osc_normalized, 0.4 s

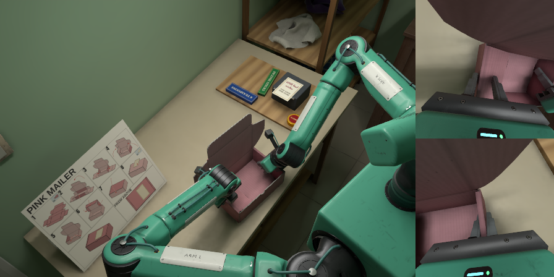R 519 -99 27, 56 1 -83, 3 -100 1, 9. L 483 115 74, 16 -20 -97, 4 -98 21, 33. Base. Camera 0 525 1253, 49 -36 -80, -65 -75 -6

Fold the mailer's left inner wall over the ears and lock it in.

[-0.001, -0.003, 0.000, 0.000, 0.000, 0.000, 1.00, 0.061, 0.018, -0.070, 0.303, -0.314, 0.037, 0.44, 0.000, 0.000, 0.000]
